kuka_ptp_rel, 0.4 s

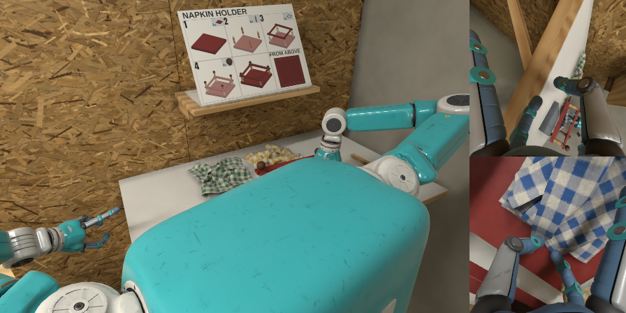R joints -46 99 43 130 100 -76 46, 272 -442 56, 1 7 -100, 97 -24 -1, 16, tips 0 -15 123, 96 0 108, 0 14 123, -96 0 108. L joints 96 66 -123 99 -139 -24 101, 534 189 34, 36 -80 -49, 86 9 50, 26, tips 0 20 123, 94 0 110, 0 -20 123, -92 0 112. Torso joints 377. Base. Camera -207 231 603, 72 -50 -49, -59 -81 -4

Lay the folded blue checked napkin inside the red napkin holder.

R: GRIP(74.2)
R: SET_thumb({thumb_x 0.0, thumb_y -31.0, thumb_z -1.5})
R: SET_middle({middle_x 0.0, middle_y 31.2, middle_z -2.6})
L: GRIP(25.9)
